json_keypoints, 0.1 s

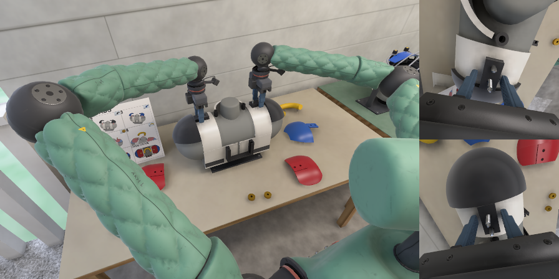R 774 -128 265, 0 0 -100, -100 0 0, 46. L 775 142 263, 0 1 -100, -100 0 0, 46. Base. Camera 26 316 827, 71 -20 -67, -32 -95 -6
{"right": {"points": [774.4, -127.6, 385.3, 807.3, -127.9, 265.2, 741.0, -128.0, 265.4]}, "left": {"points": [775.6, 140.6, 383.2, 742.2, 141.9, 263.2, 808.6, 142.0, 263.1]}, "base": [0.0, 0.0, 0.000]}

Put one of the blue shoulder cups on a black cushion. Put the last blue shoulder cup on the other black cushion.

{"right": {"points": [774.7, -128.4, 394.7, 807.6, -128.7, 274.6, 741.3, -128.8, 274.7]}, "left": {"points": [773.7, 142.1, 397.6, 740.4, 143.5, 277.7, 806.8, 143.5, 277.6]}, "base": [0.1, -0.1, 0.000]}
